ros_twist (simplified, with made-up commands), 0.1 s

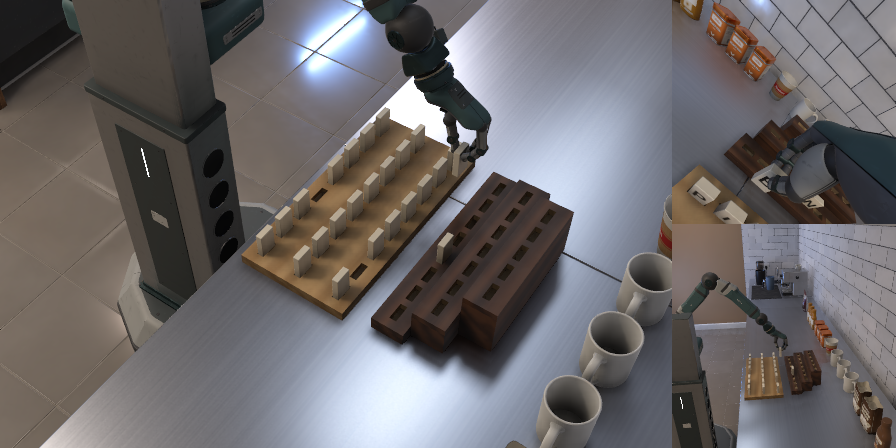R 37 -600 989, -3 1 -100, -2 -100 -1, 7, tips 15 34 124, 23 56 126, 7 56 125. Base. Camera -970 -1090 2099, 52 39 -76, 58 -81 -2

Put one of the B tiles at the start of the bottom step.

twist: {linear: {x: 0.086, y: -0.153, z: -0.072}, angular: {x: 0.09, y: -0.15, z: -0.12}}
gripper: {position: 0.000}
thumb: {thumb_x: 0.000, thumb_y: 0.000, thumb_z: 0.000}
index: {index_x: 0.000, index_y: 0.000, index_z: 0.000}
middle: {middle_x: 0.000, middle_y: 0.000, middle_z: 0.000}
cmd_vel: {linear: {x: 0.000, y: 0.000}, angular: {z: 0.00}}
